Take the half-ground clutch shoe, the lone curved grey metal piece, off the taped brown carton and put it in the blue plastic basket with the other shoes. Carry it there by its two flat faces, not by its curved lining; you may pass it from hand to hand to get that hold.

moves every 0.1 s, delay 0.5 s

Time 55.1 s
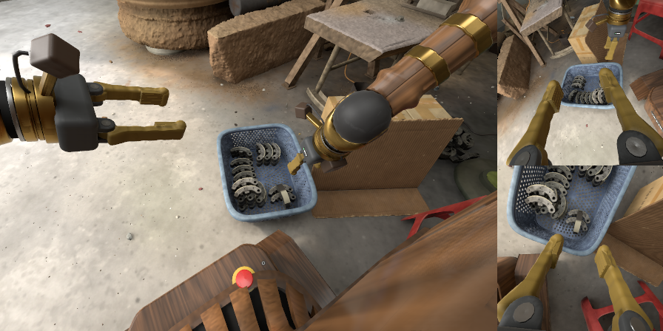C553 R534600327489594532595500531048e591493320 L473551314575542550548516414055e395489231

hold
hold
hold
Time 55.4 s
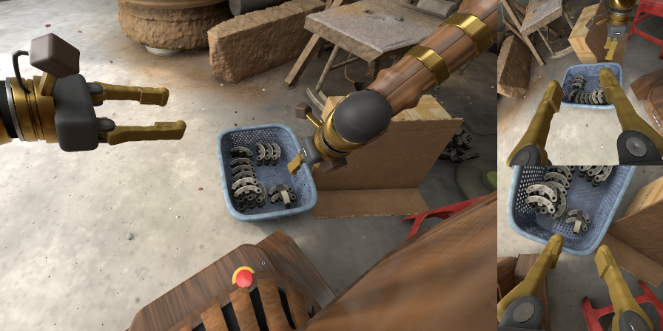C553 R534600327489594532595500531048e591493320 L473551314575542550548516414055e395489231

done
